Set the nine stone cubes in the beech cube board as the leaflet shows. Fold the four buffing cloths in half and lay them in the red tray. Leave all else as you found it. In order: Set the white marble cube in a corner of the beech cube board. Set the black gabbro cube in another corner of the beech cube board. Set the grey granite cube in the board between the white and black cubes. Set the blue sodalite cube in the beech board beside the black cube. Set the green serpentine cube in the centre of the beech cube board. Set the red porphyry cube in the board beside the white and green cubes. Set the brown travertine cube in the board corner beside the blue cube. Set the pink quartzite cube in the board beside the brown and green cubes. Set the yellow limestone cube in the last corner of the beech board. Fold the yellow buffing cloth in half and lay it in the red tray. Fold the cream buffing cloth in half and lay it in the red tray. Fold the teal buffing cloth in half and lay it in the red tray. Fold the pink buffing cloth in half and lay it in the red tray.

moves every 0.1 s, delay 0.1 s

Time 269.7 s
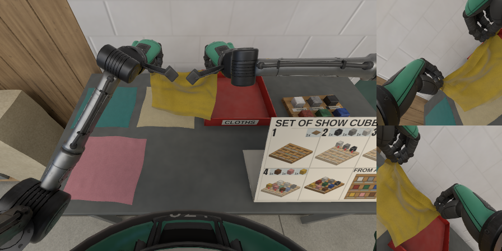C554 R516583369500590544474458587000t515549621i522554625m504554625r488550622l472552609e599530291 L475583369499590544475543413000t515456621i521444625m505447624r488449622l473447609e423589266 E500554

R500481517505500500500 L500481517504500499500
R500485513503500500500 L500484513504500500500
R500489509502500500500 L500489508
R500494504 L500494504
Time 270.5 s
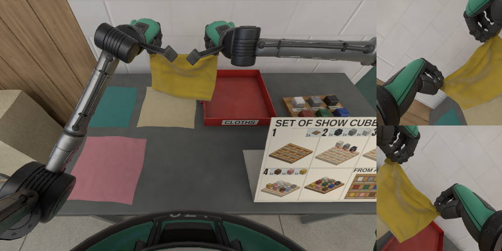C554 R516574377500587550474452584000t515549621i522554625m504554625r488550622l472552609e597528292 L475573377500586550475549416000t515456621i521444625m505447624r488449622l473447609e425586273 E500554

hold
hold
hold
hold
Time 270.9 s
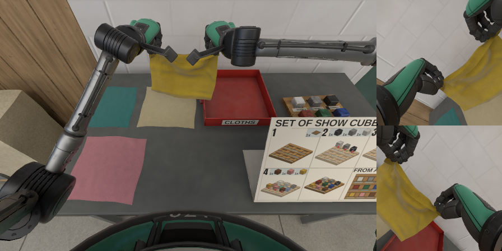C554 R516574377500587550474452584000t515549620i522554625m504554625r488550622l472552609e598528292 L475573377500586550475549416000t515456621i521444625m505447624r488449622l473447609e425586273 E500554

hold
hold
hold
hold
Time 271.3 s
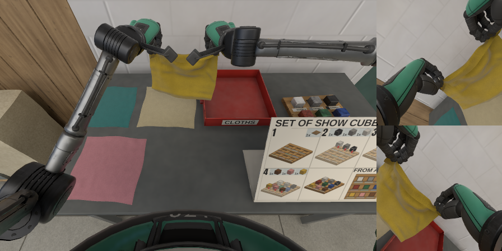C554 R516574377500587550474452584000t515549620i522554625m504554625r488550622l472552609e598528292 L475573377500586550475549416000t515456621i521444625m505447624r488449622l473447609e425586273 E500554

hold
hold
hold
hold
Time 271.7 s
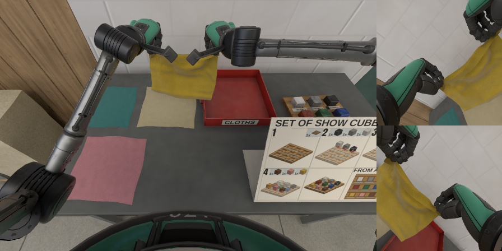C554 R516574377500587550474452584000t515549621i522554625m504554625r488550622l472552609e598528292 L475573377500586550475549416000t515456621i521444625m505447624r488449622l473447609e425586273 E500554

hold
hold
hold
hold
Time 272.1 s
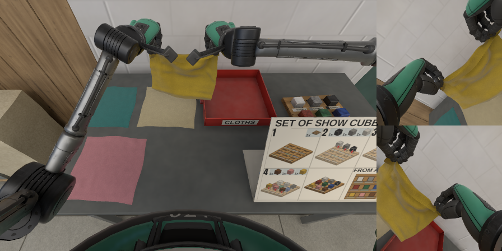C554 R516574377500587550474452584000t515549620i522554625m504554625r488550622l472552609e598528292 L475573377500586550475549416000t515456621i521444625m505447624r488449622l473447609e425586273 E500554

hold
hold
hold
hold
